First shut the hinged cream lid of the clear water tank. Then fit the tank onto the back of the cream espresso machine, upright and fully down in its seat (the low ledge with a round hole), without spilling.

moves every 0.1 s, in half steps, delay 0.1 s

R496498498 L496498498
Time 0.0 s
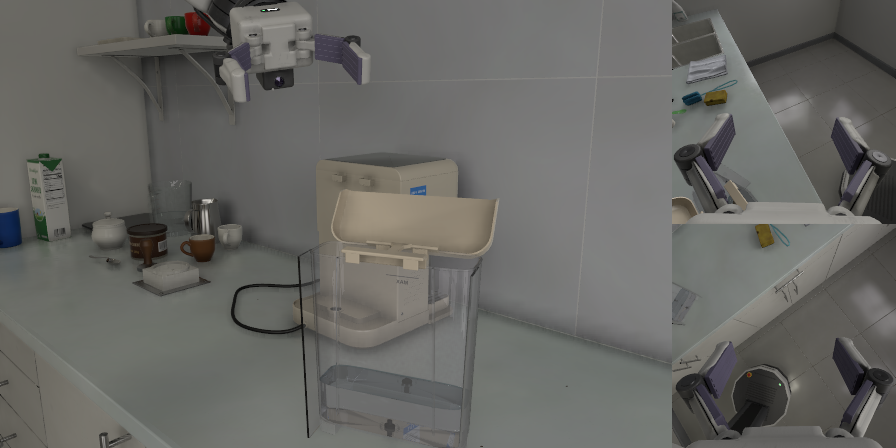C513 R489466249553582520519511402096e382411247 L492500379534539414406512468096e407441446

L502500506502496504500
L512502518508488508500
L524508534514480516500
L533516550520470522500
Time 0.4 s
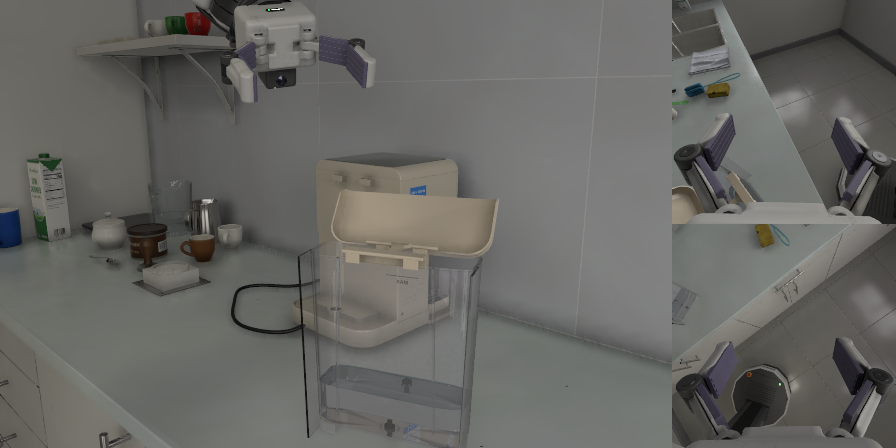C513 R489466249553582520519511402096e382411247 L494501381537543418407509463096e407441446

L541524560524464526500
L545528567526460530500
L545536569526458532500
R498500496 L545540569526458530500
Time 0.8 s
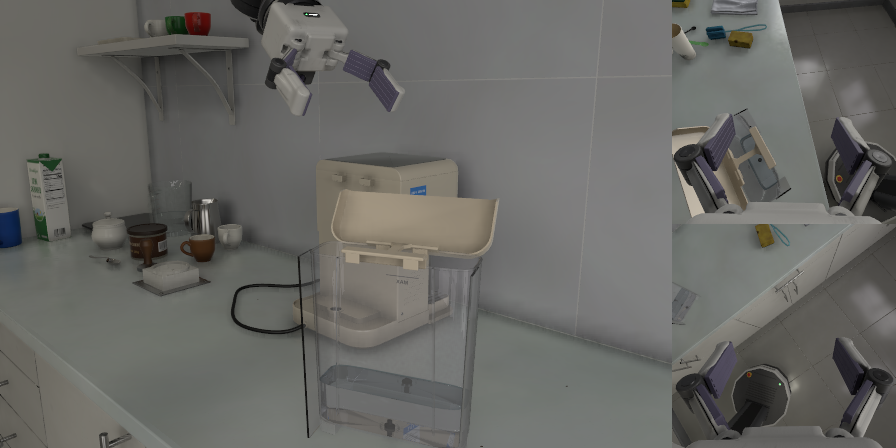C513 R489466249553582520519511402096e382411247 L503507395545564437419499441096e408439443

L547544569528456530500
L547548569528456532500
L543550566528460530500
L539550562526462528500
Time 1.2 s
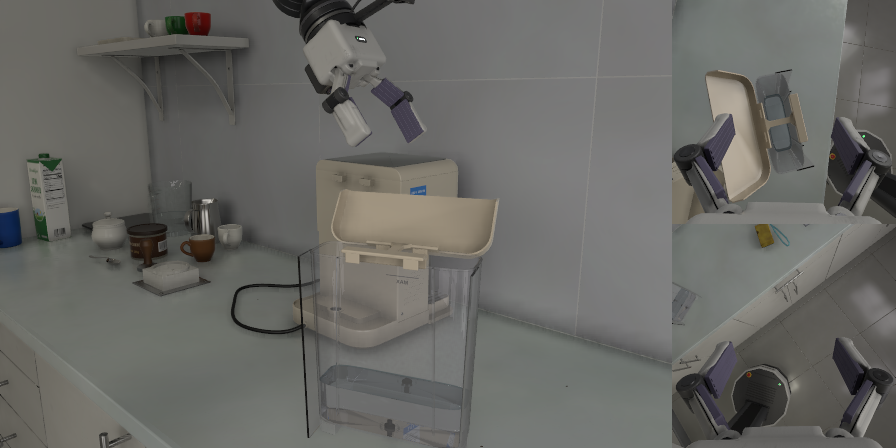C513 R489466249553582520519511402096e382411247 L514517410543583464441495419096e417438435

L531540550522468522500
L520528534516478516500
L510514520510488508500
hold
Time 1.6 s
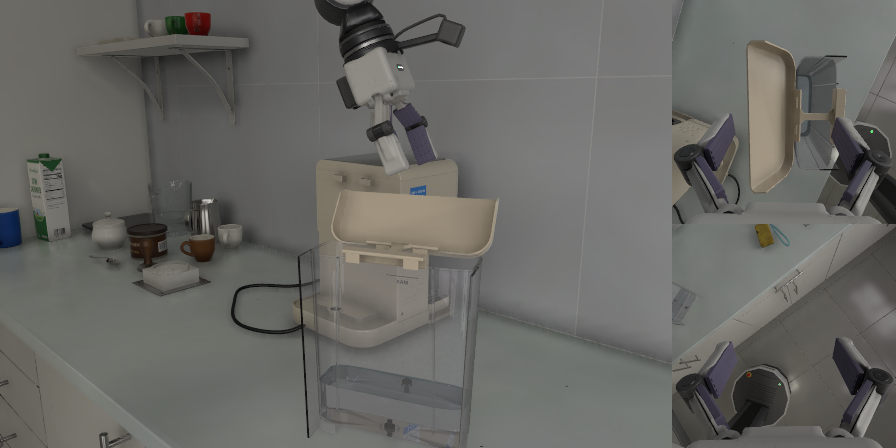C513 R489467249553582520519511402096e381411247 L521525419535592483458499409096e429441427

L496500500502498500500
L496498498
hold
L498510498
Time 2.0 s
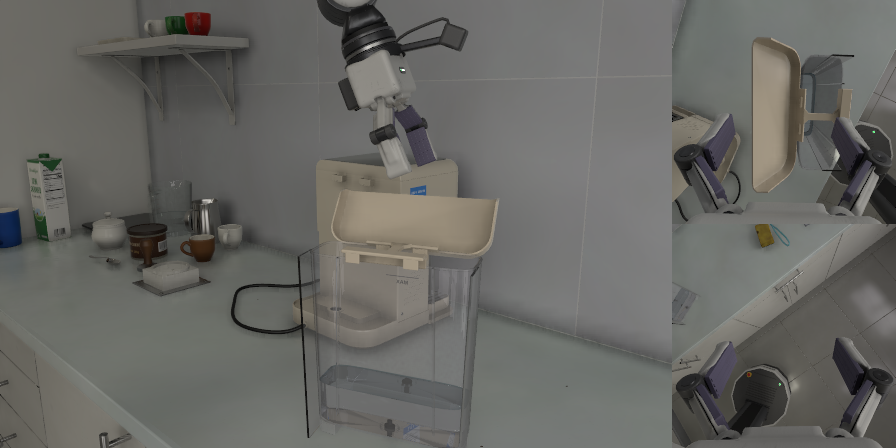C513 R488466249553582520519511402096e381411247 L521525420534593485460500408096e430441426

L498528498
L500546500
L500556500
L494540488
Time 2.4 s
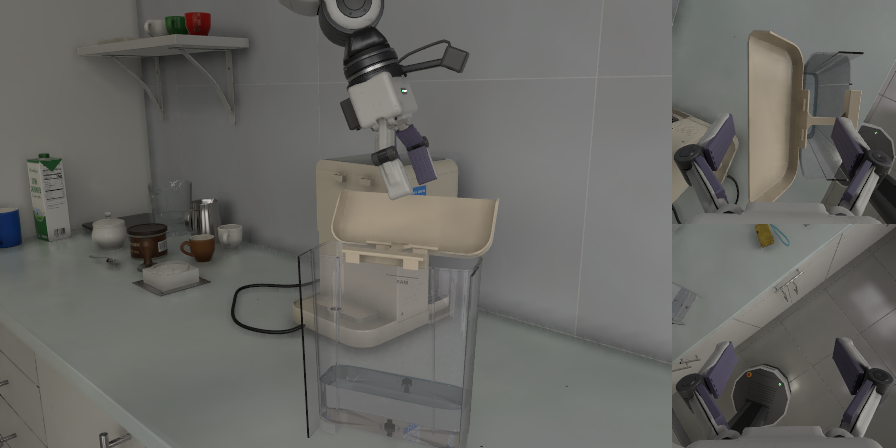C513 R489466249553582520519511402096e381411247 L521533420534593485460500408096e432444426

L486512472
L480482460
L477468454
L475466450
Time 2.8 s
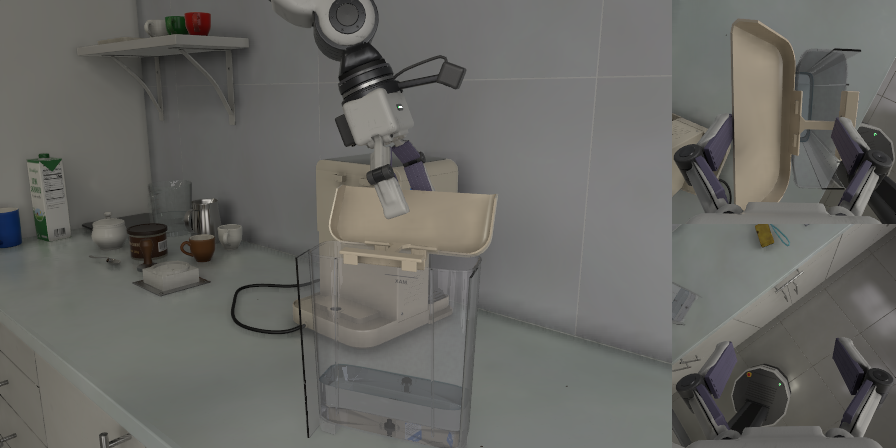C513 R489466249553583520519511402096e381411247 L519534414535593485460500408096e433443425

L477472450
L477480448
L477490448
L477500448
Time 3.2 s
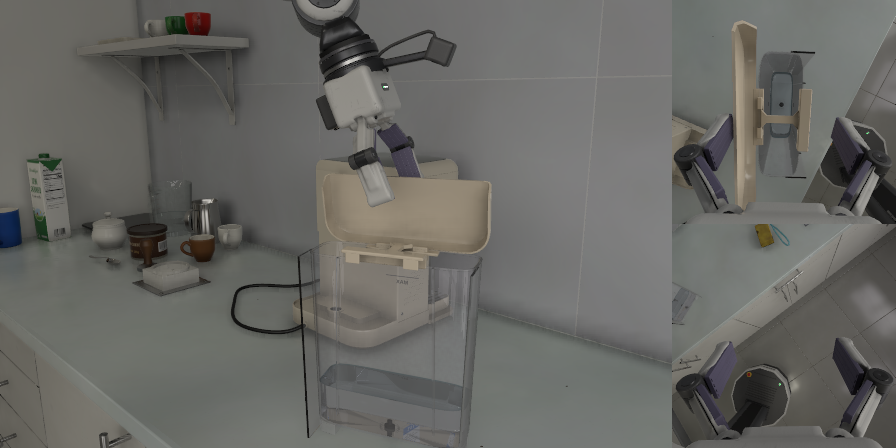C513 R489466249553582520519511402096e381411247 L514530404535593485460501408096e429436419

L475510448500500500460
L480514464500500504460
L490514490502500508460
L500512510504500512460
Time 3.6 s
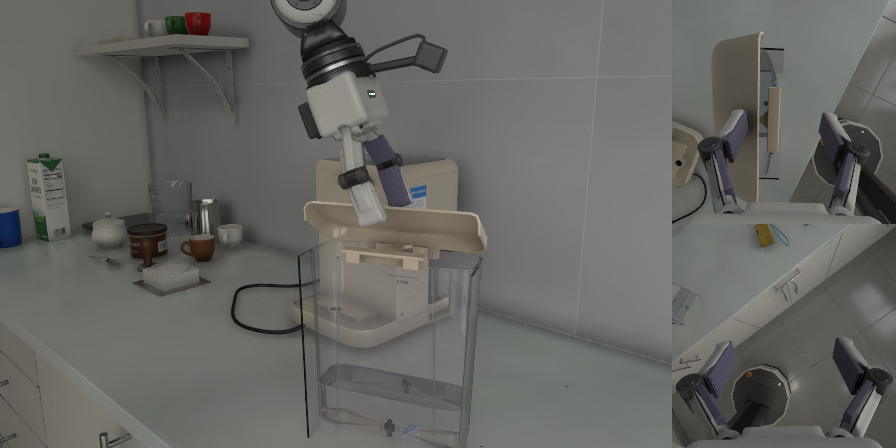C513 R489466249553582520519511402096e381411247 L510532395533593486460501408062e429433411

L504510520506500514460
L504506522506500514460
L502506520504500512500
L502508512504500508500
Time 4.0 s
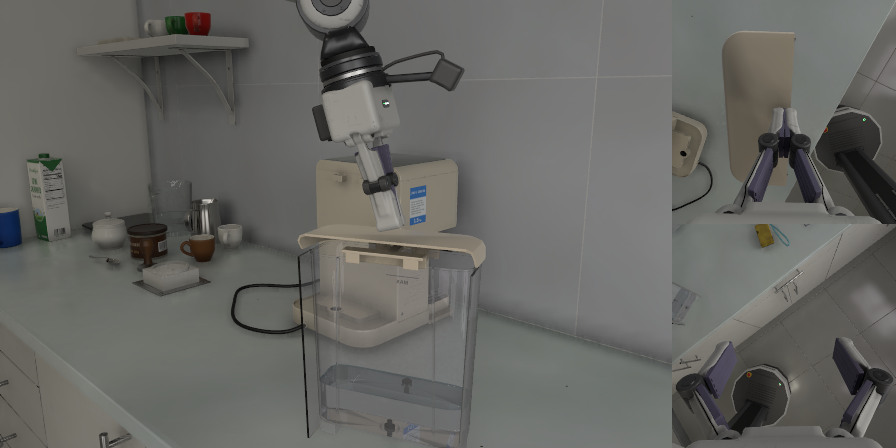C513 R489466249553582520519511402096e381411247 L511534399524597490460500408000e433435410

L500512504
L498514500
L496514500
L496514500
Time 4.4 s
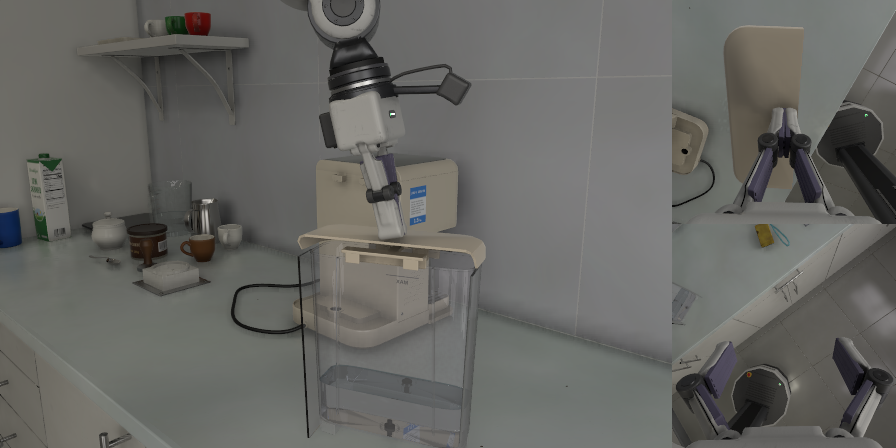C513 R489466249553582520519511402096e381411247 L512537400521597491460500408000e436438410

L496518500
L498518500
L500500502500500500500
hold
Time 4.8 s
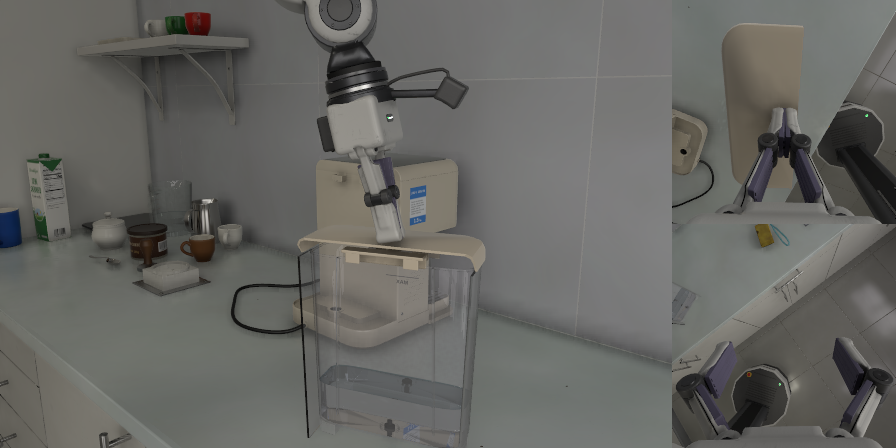C513 R488466249553582520519511402096e382411247 L511538400521597491460500408000e436438410

hold
hold
hold
L498490502498500498540
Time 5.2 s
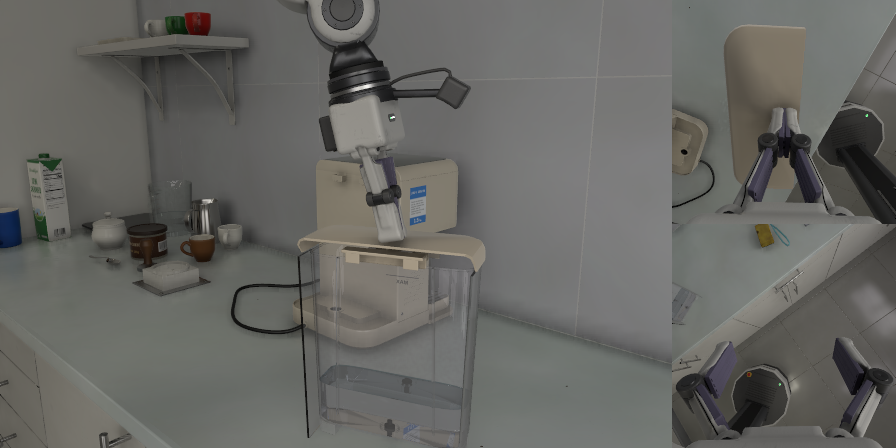C513 R489466249553582520519511402096e382411247 L512538400521597491460500408000e436438410

L500478504494500494540
L502476512488500488540
L502482518482498484540
L502486522478498482540
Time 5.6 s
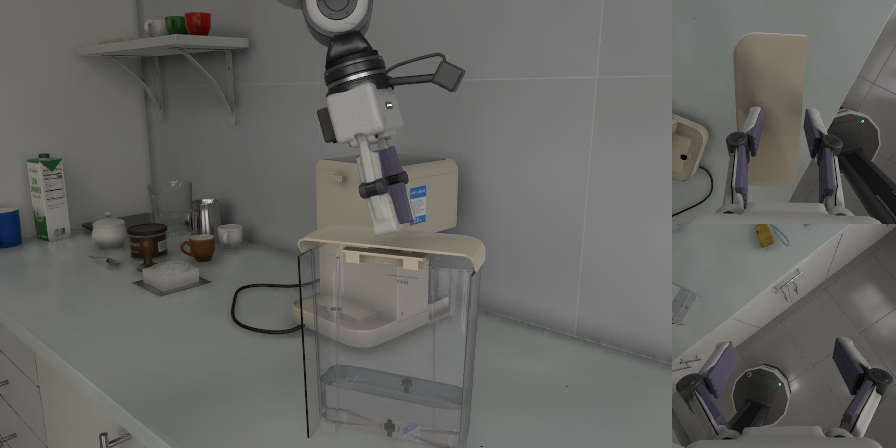C513 R489467249553582520519511403096e381411247 L513534402527595485460497408044e433437414

L502486520480498484540
L500490514484500488526
L500492508490500492500
L500494502
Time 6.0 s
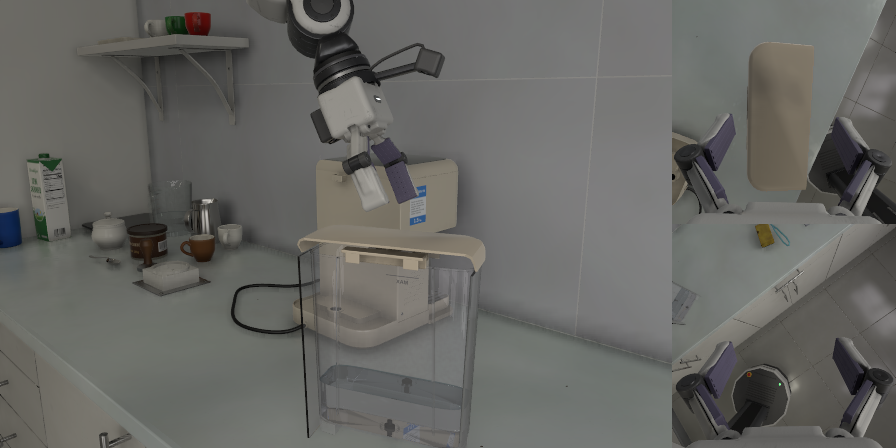C513 R489466249553582520519511402096e381411247 L513532406536589473460489409096e428439426

hold
L498496498500500498500
hold
L496498500
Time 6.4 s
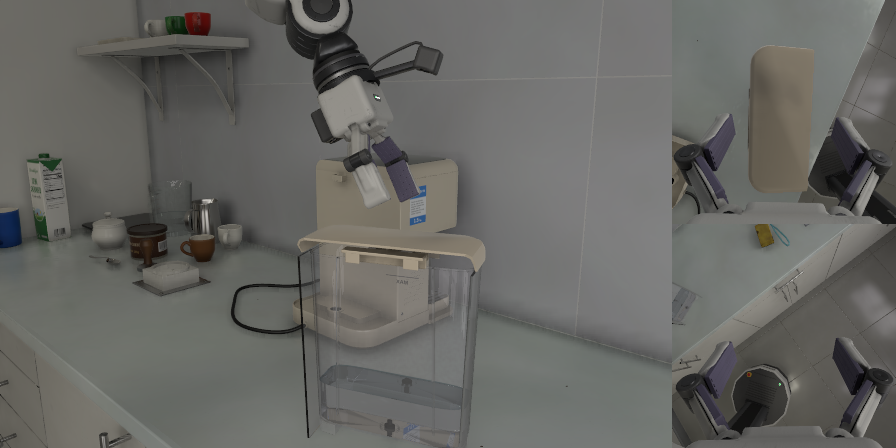C513 R489466249553582520519511402096e381411247 L514532406538588472460488409096e427440427

L496502500
L496512498
L496524498500500502500
L496532498
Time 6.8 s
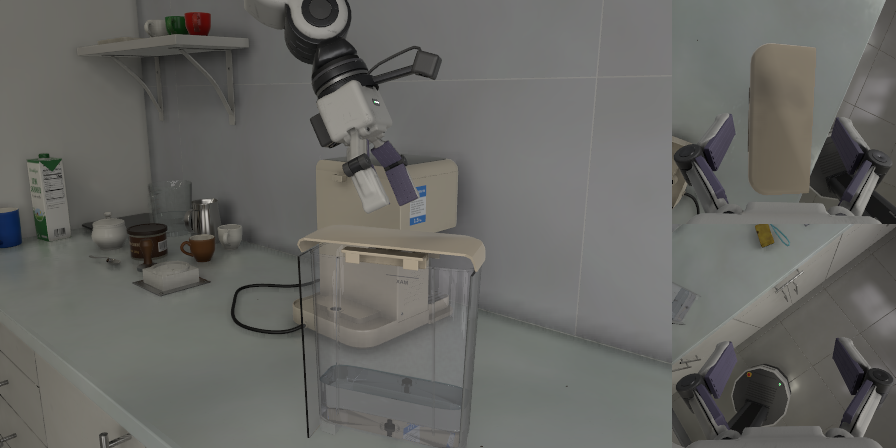C513 R489466249553582520519511402096e381411247 L514534406538588472460488409096e428440428

L496532498
L496530500
L494526500
L496516498
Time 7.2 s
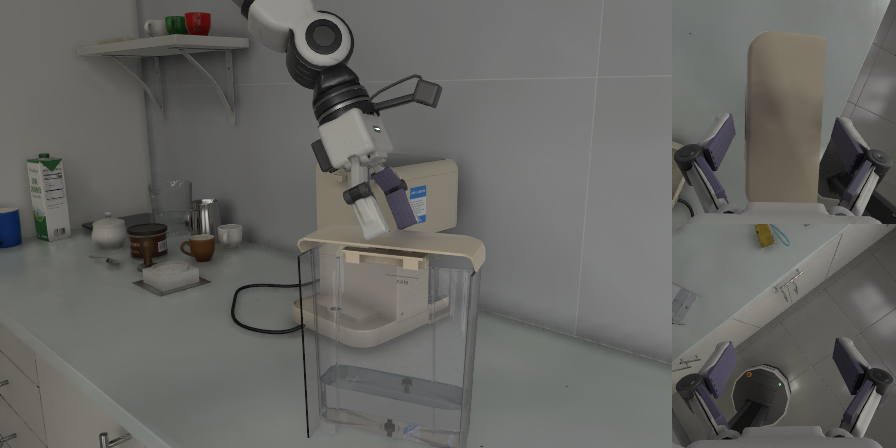C513 R489466249553582520519511402096e381411247 L514541406537588472460488409096e431443428

hold
hold
L496496498500500500460
L496498500500500500460
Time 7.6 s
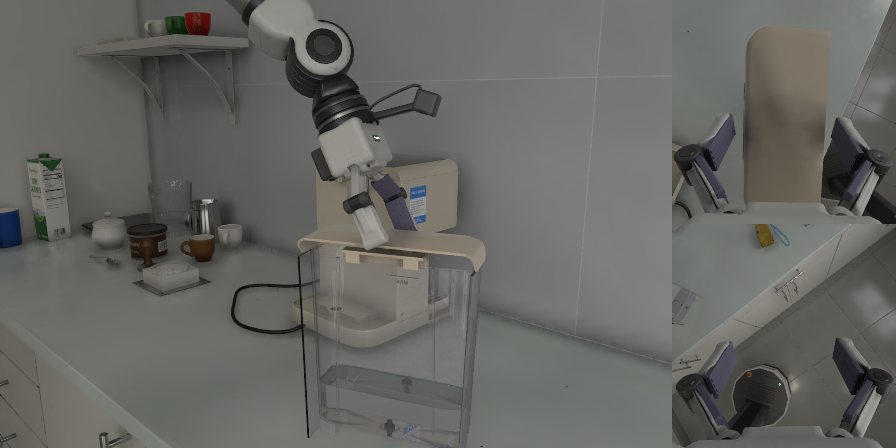C513 R489466249553582520519511402096e381411247 L513543406537588472460488409096e432445428

L496498500500500500460
L498498500500500500490
L498498498500500500490
L498498498500500500490
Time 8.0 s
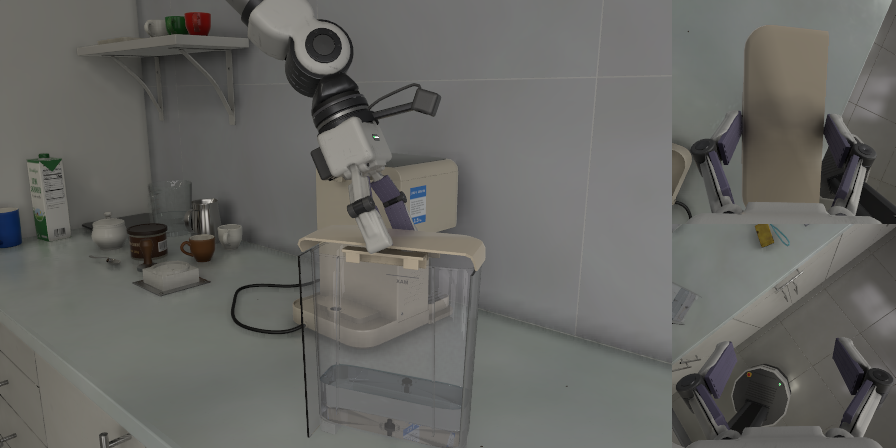C513 R489466249553582520519511402096e381411247 L513542406537588472460488409082e432445428

hold
hold
hold
L496498500
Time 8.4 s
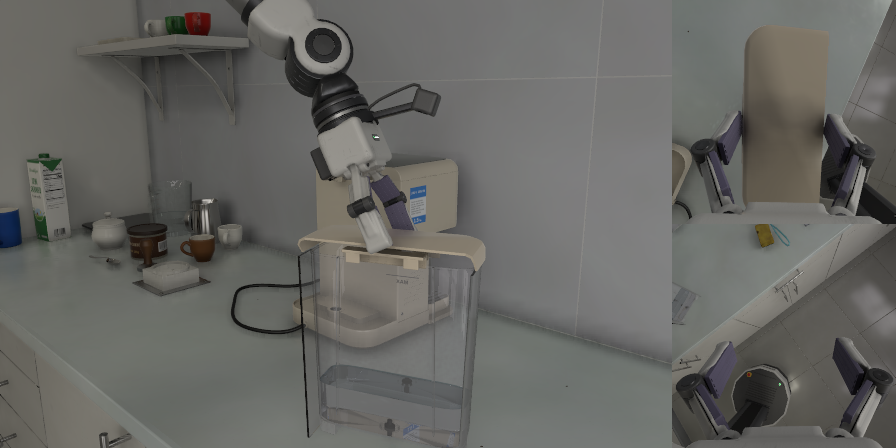C513 R489466249553582520519511402096e382411247 L513542406537588472460488409082e432444428

hold
hold
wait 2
L498488500
L498476500
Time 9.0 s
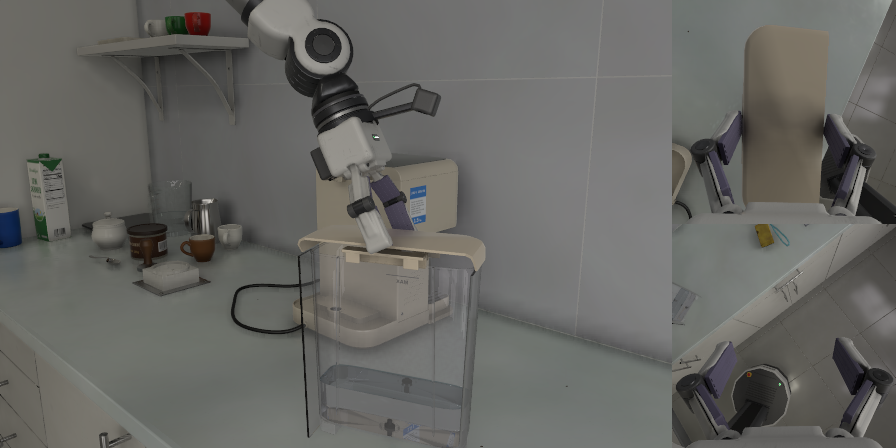C513 R489466249553582520519511402096e381411247 L513542406537588472460488409082e432444428

L498458498
L496446498
L492444498
L494454498
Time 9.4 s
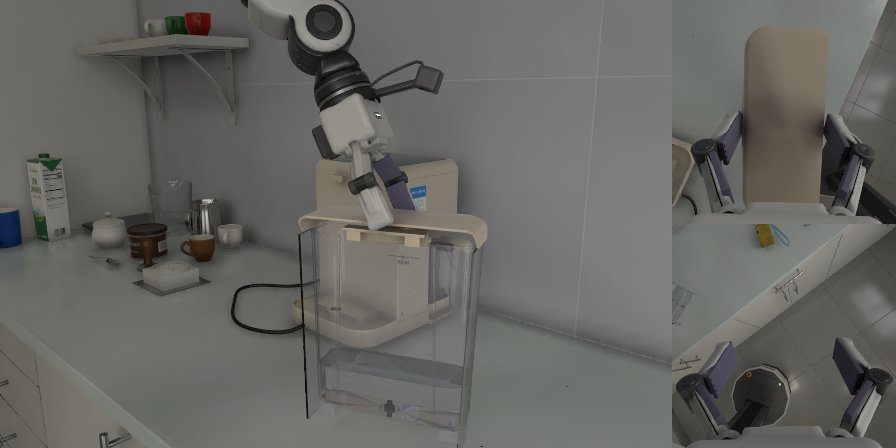C513 R489466249553583520519511402096e381411247 L514535406537589472460487409082e429442428

L496474498
hold
hold
hold
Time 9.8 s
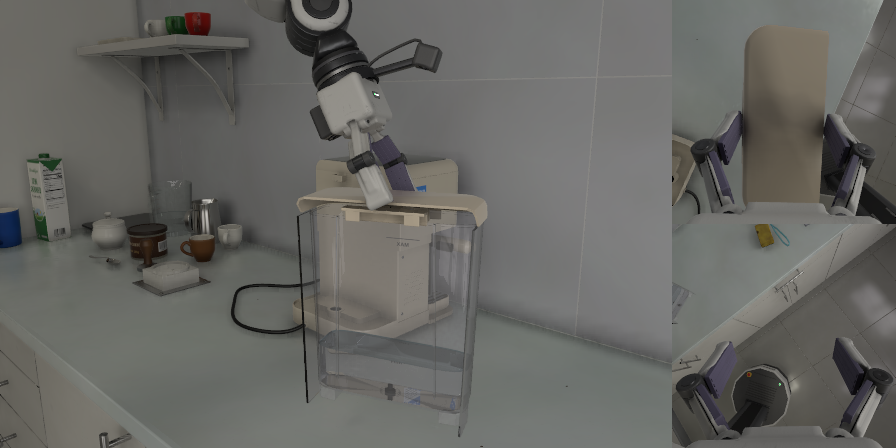C513 R489466249553582520519511402096e381411247 L513531406537588472460487409082e427440428

hold
hold
L494490496
L492490496
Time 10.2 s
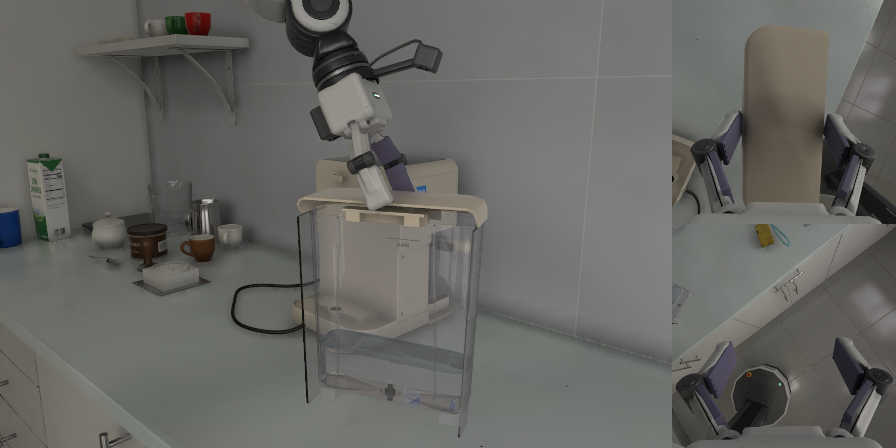C513 R489466249553582520519511402096e381411247 L513531406537588472460487409082e427440428

L492490496
hold
hold
L494492500500508500500
